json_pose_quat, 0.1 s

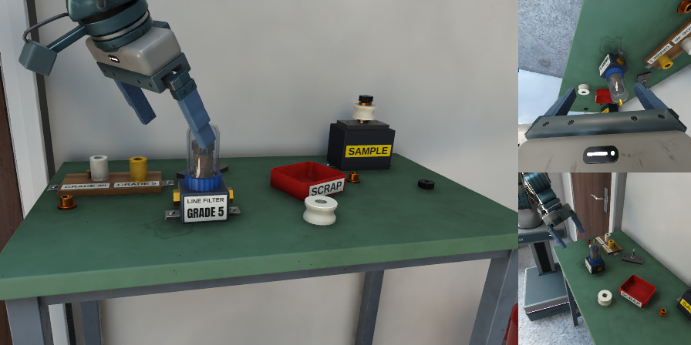R 557 211 161, 35 39 -85, -66 75 7, 110. Camera 605 -289 266, 12 94 -32, 99 -11 5
{"arm": {"position": [0.557, 0.211, 0.161], "rotation": [0.240, -0.334, 0.903, 0.125], "gripper": 0.110}}

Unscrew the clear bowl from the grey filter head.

{"arm": {"position": [0.565, 0.220, 0.160], "rotation": [0.255, -0.370, 0.887, 0.104]}}
